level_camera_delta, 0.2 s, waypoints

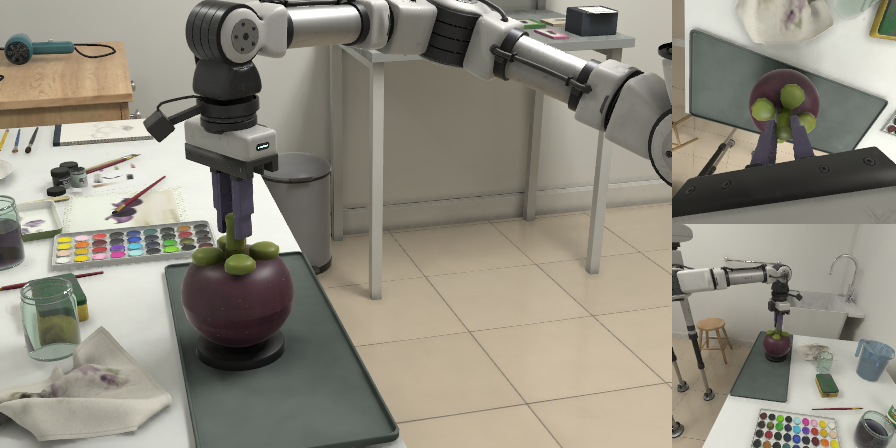R -122 399 1009, 0 100 0, -71 0 70, 20. Camera 568, 0 37 93, 100 1 0

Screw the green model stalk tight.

R500501500500560500493
